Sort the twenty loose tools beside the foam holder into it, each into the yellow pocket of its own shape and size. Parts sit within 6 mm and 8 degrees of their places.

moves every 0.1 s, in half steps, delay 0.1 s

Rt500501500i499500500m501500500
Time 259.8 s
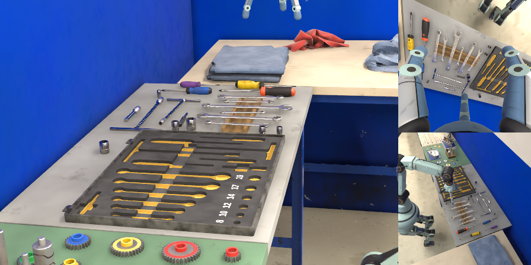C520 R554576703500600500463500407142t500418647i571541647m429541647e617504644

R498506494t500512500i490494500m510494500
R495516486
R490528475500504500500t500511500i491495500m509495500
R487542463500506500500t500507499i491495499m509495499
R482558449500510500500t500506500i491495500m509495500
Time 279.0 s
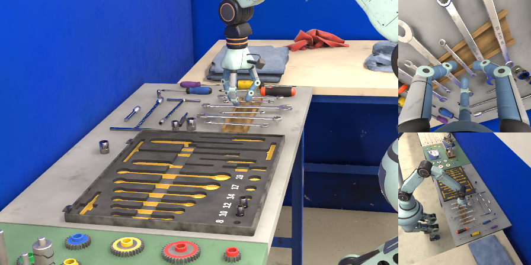C520 R523637704500600500402500480035t500474647i522513647m478513647e579522660

B540531526
B535527523
B528521519
B519514513
B508506505
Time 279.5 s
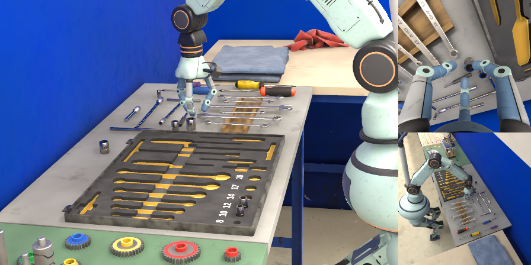C520 R494637686500600500404500471035t500474647i522513647m478513647e553522647

hold
hold
hold
hold
hold
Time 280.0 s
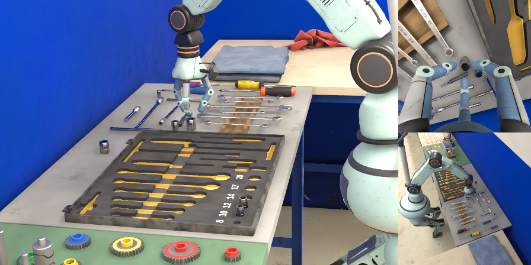C520 R494637686500600500404500471035t500474647i522513647m478513647e550522646

hold
R500510500
R498522501
R497530502
R497532502
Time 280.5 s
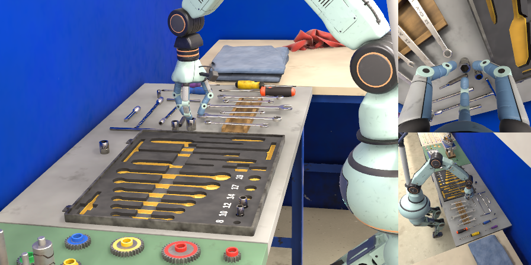C520 R493640686500600500404500471035t500474647i522513647m478513647e549523647

R498528501
R500522500t500506500i495498500m504497500
R500512500501502502500
Rt500506500i495497500m504497500
R500502500500500500500t500506500i495497500m505497500
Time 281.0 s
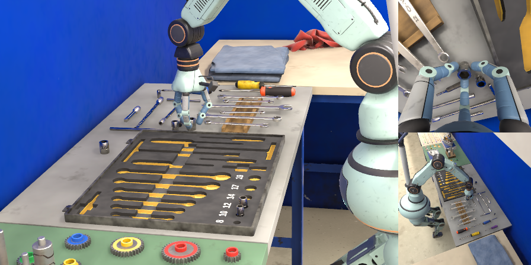C520 R493646686499600500404500471027t500479647i519511647m481511647e547526648

Rt500501500i495497500m505497500
R500500500t500503499i497498499m503499499
Rt500506497i492495496m508496496
R500498500t500512495i488493493m512493493
R500486500t500513494i486492492m514492492
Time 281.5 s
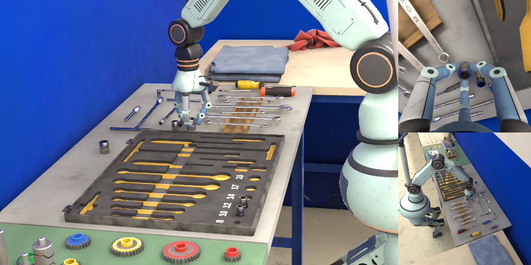C520 R493646686500600500404500471023t500481647i517509647m483510647e547526648

R501468497
R508448483t500511495
R516438463
R528446428
R539464398
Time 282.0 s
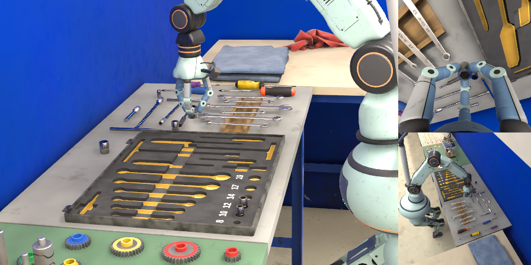C520 R495634680499600501404499471022t500482647i516509647m483510646e552520644

R545480385
R547492381
R547500381
R547500381
R547500381
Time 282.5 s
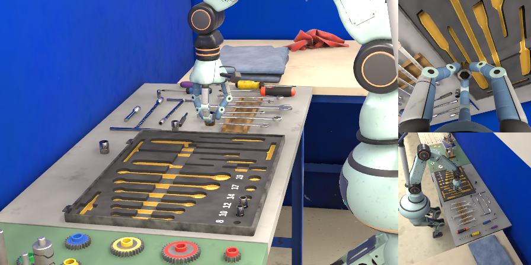C520 R507631649499600501404500471022t500482647i516509647m483510646e565508629

R548500378
R549500377i486494492m512491493
R548500378
R544504380
R546508379
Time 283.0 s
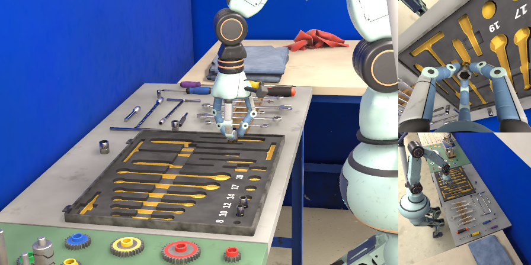C520 R520631616499600501404500471022t500482647i516510646m483510646e577503621

R542518391
R534528411
R523534441
R510532469
R504520488
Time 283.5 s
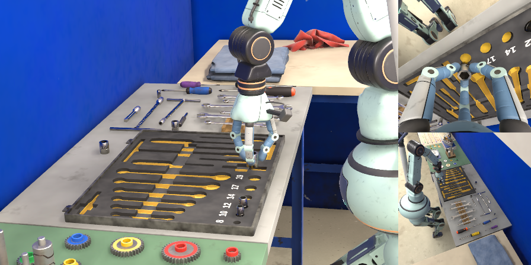C520 R529637593499600501404500471022t500482647i516510646m483509646e575504616

hold
R500500500
hold
hold
R500508500501500497500i487493494m514492493
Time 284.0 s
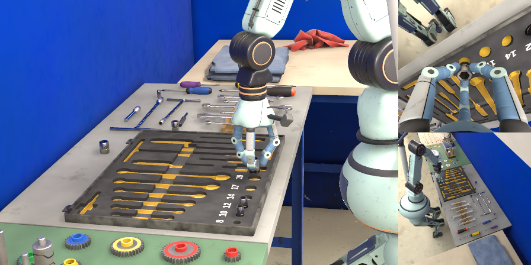C520 R530639592500600500404500471022t500482647i516510646m483509646e573504615

R500518500502500496500
R500524500
R500524500t500508497i490495496m510493495
R501516502t500503499i496498499m503498499
R500508500t500499500i501500500m499500500
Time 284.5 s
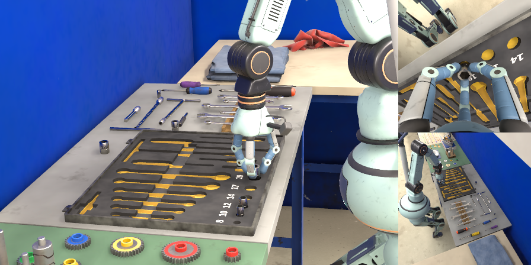C520 R530644592501600501404502472022t500482647i516510646m483510646e568507613

R500504500t500497500i502502500m497501500
Rt500495499i504503499m496502499
Rt500492499i507504499m494504499
Ri505503500m496503500
Rt500496500
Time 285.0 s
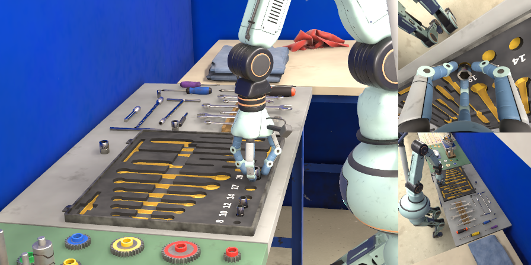C520 R530645592501600501404502471034t500475646i521513646m478513646e566507612

R500498500i501500501
R500486500
R500470500t500505500i496497500m504498500
R495452503t500504500
R486440512500502500500t500504500i495497500m504498500
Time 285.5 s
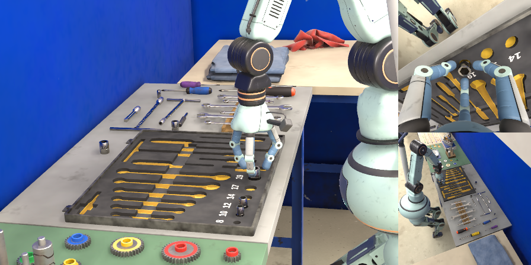C520 R530641593501600501404501471035t500474646i522513647m478513647e570506613

R458450538501512504500t500504500i496497500m504497500
R427472564501524509500t500504500i496498500m504497500
R410486581502534513500t500504500
R409496586501540516500t500502499i496498498m504498498
R416500593501542519500t500501500i499500500m501500500
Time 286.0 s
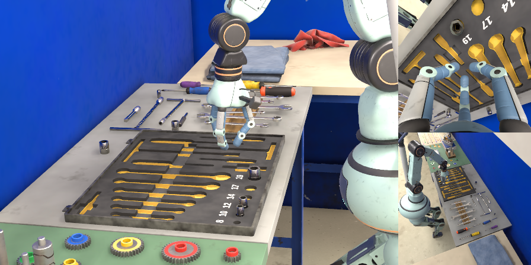C520 R513631607494600501401494491023t500480646i516510647m483509646e575504618

R426500601501542519500t500503499i496497498m504498498
R443500612498542518500t500506498i492495497m508495497
R462502618496542519500t500509496i488493494m512493494
R482502623496542519500t500498502i503502502m497502502
R502502624495540521500i507504503
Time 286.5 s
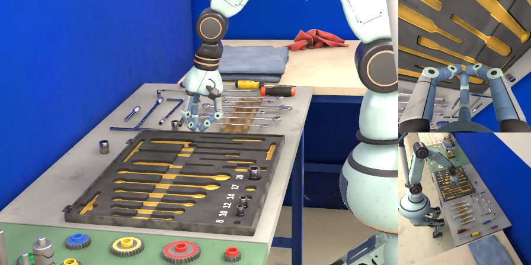C520 R497631636479598503407479529004t500488643i507504642m492504642e569506623

R520502625494540519500t500494503m492505504
R536502623494542519500
R549502619491540518500
R559502615489540520500
R562504613488540518500
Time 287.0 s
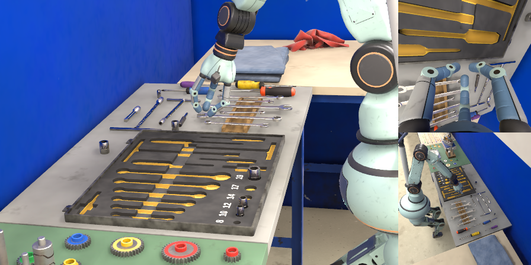C520 R505631669464593505429469563020t500482647i515509646m484509646e572506631

R564504611488540518500
R563504610486538519500
R562504608484536518500
R555508598485532517500
R546514582487528513500
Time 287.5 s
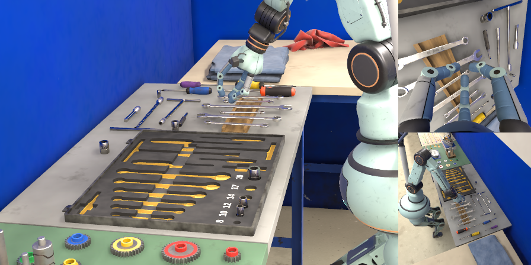C520 R521631699450586507461470587021t500482647i516509646m484509646e574508644

R527524547493518507500
R508530516
R500520500501502502500
hold
R499500498500500500500
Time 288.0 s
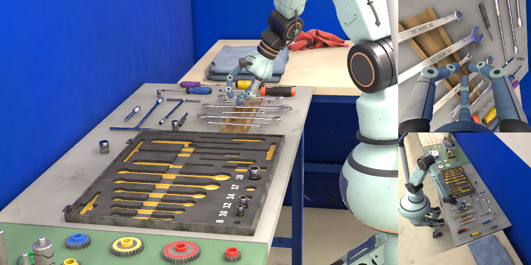C520 R526637708446583509473472592021t500482647i516509646m484509646e573513655

hold
R500502500
hold
hold
R500510500
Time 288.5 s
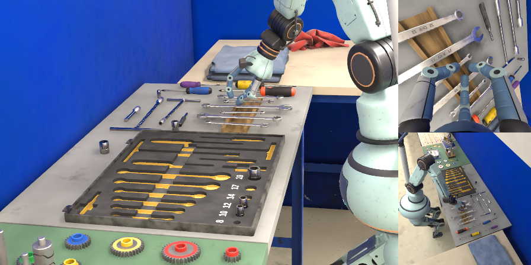C520 R526637708446584509472472592021t500482647i516509646m484509646e573513655

R500522500
R500532500
R500534500
R500530500
R500520500t500505500i496498500m504498500
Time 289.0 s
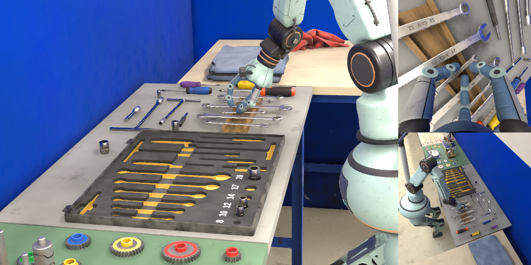C520 R526644708446584509472472592021t500482647i516509646m484509646e571516659

R500512500
R500506500t500505500i496498500m504497500
Rt500505500i496498500m504497500
Rt500502499i498499499m502498499
Rt500504497i495497497m506496496
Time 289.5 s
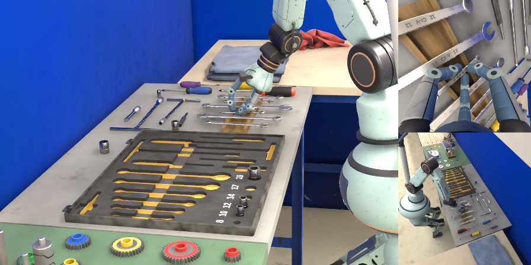C520 R526646708446584509472472592011t500487647i511507646m488508647e570518661

Rt500507496i492495495m509494494
R500498500
R500484500
R499468496500498500500i498498499m507493495
R493450478500492500500i500500501m507492495
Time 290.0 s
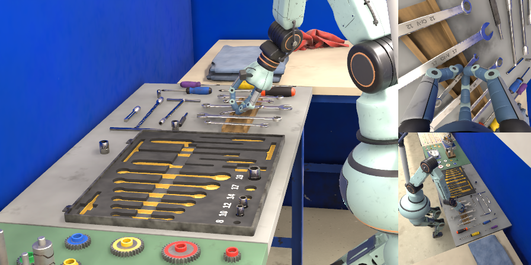C520 R526644708446584509472472592004t500488646i505503643m490508646e570517660

R484442455500482500500i501501501m507491495
R473454424503462501500
R464474401504444499500
R461488389504436499500
R459496387504434502500t500507497m506490496
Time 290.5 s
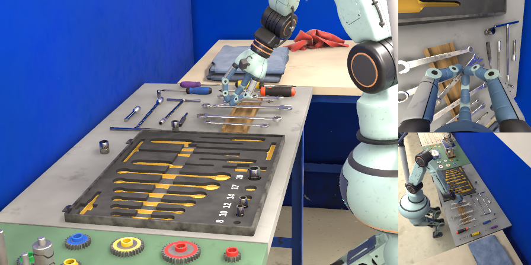C520 R520633689446584494444470577005t500488646i506503643m490508646e573510648

R459500387504432502500
R459500387502432503500
R457500384502432503500
R457500387502432503500
R458500388503434505500
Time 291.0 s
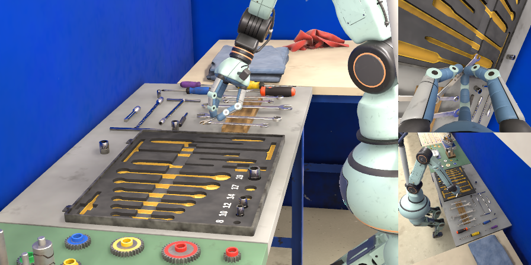C520 R509633657457584466411466529005t500488646i506504643m489507646e569509640

R456500385502434506500m507490494
R456500385501432504500
R457500387499432506500
R457500387499434506500i501501501m506490495
R457500387499436506500
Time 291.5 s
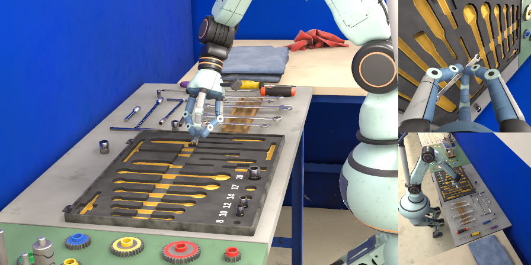C520 R498633626481584448412462471005t500487646i506504643m489507646e560512635

R457500384499434506500
R457500384497434507500
R456500385496436505500
R456500382496436505500
R457500384496436505500
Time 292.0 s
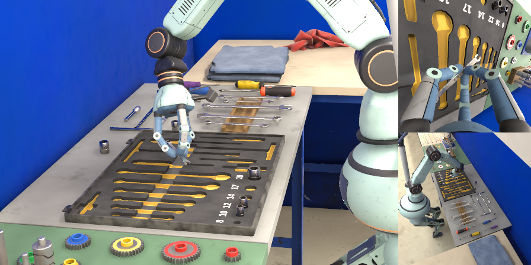C520 R487632594512583446447459426006t500487646i506504644m489506646e545521625

R457500384496436505500
R457504384493436505500
R458506386493436505500t499508496i501499500m507491495
R461514396495442503500
R468520410495450503500
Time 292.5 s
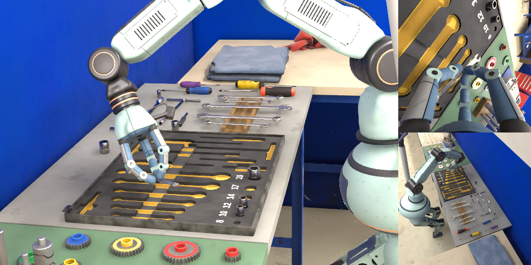C520 R477633563539582459501455411006t500487646i507504644m489506646e528539608

R478526440497464502500
R489526469497478502500
R495516489496490501500
R498506497
R498500501500500500500
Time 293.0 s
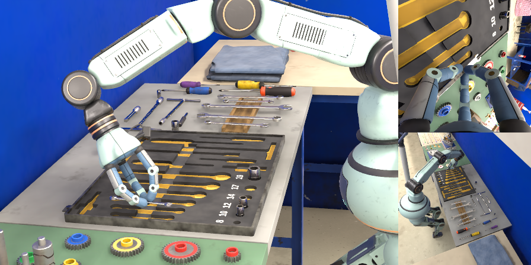C520 R473639552548582468523453415006t500487646i507504644m489506646e521557596

Rt499508496i501501501
hold
R500502500
R500508500499500498500
R500516500499500496500i495497496m507492495
R500520500501498494500
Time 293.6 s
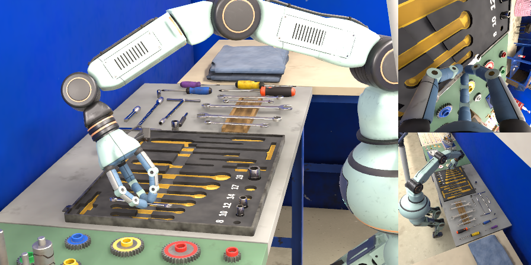C520 R473640552549581468523453415007t500487646i508504645m489506646e520558596

R500520500501498494500t499508496i498499499
R502516499t499508496i502501501m506491495
R500512500t499506497m505493496
R500510500t500502499i501500500m502498499
R500508500t500499500m499500500
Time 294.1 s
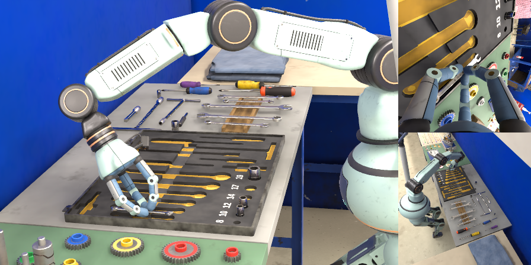C520 R473645552552580469522452415006t500488646i506503643m489507646e518563595

Rt500496500i501501499m497501500
hold
hold
Rt500496501
Rt500496502i501500500
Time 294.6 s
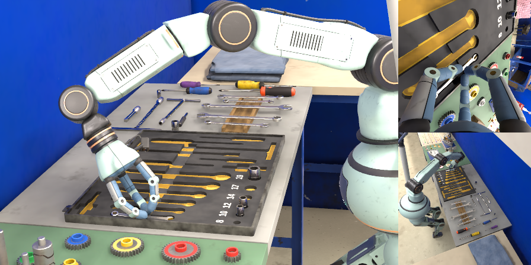C520 R473645552551580469522452415009t500487645i507504642m486508646e518564595

Ri503501501
R500498500i505503503
R500484500i505503503
R498468504t500494500i509506503m494503500
R491454523504504499500t500493500i509506502m493504500
R484446547508508502500i508505501
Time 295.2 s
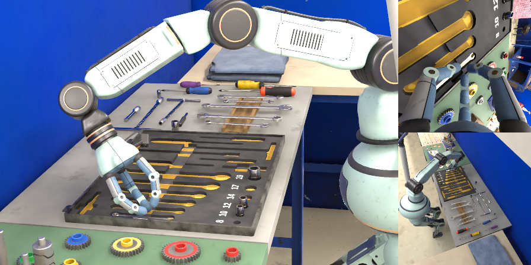C520 R473642552551580469522452415017t500482647i513507645m485509646e519562596

R472458580517518503500
R462472608526528506500
R459488617530532509500
R457494619528534510500
R457498621530536511500
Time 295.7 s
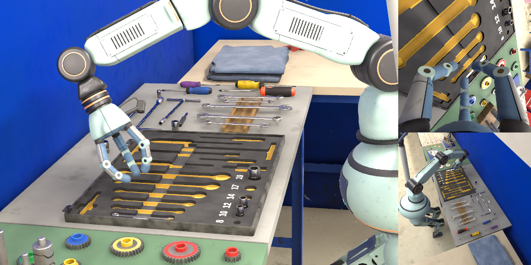C520 R465633575542587474506469405032t500476647i520512646m479512646e520554606

R458500620528538512500
R459500617525538512500
R458500620523538513500
R457500619523538516500
R457500619521538517500
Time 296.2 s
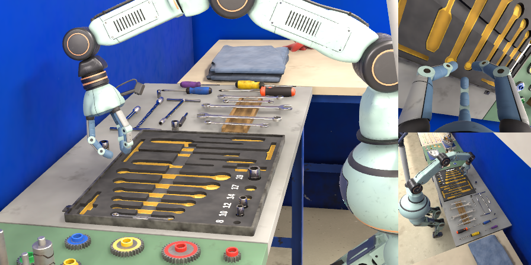C520 R453633608525596484473491404032t500476647i521512646m479512646e521550619

R457502619520538515500
R457506619518538516500
R463514602516536516500
R469522589513532515500
R479528558509522513500
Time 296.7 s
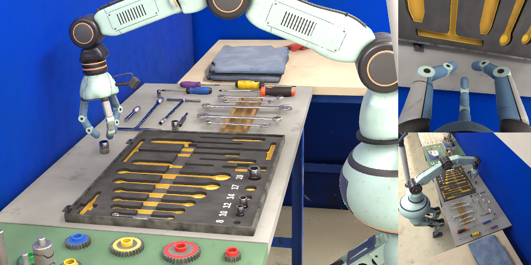C520 R441634640507600496441500419032t500476647i521512646m479512646e521553630

R489530530506514508500
R495518511503508505500
hold
hold
hold
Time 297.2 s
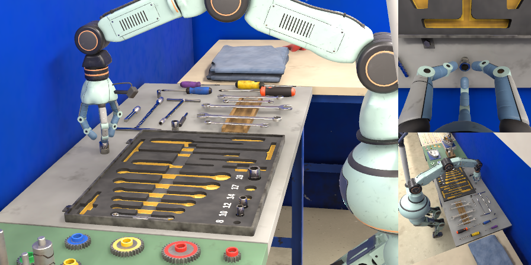C520 R438640649499600500431499428032t500476647i521512646m479512646e521555633

R501514497
R501526497
R502528499
R500524500t500505500i496498500m504498500
R500516500
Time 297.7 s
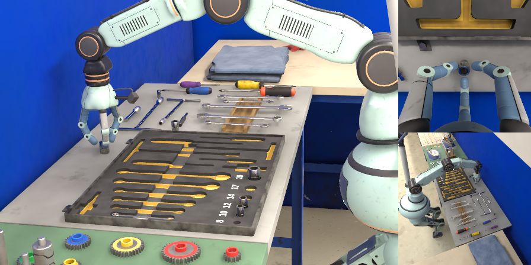C520 R438644649499600500431499427032t500476647i521512646m479512646e520556633

R500508500t500505500m504498500
Rt500505500i496498500m504498500
Rt500505500i496498500m504498500
Rt500501500i496498500m504497500
Rt500503499i498498499m503498499
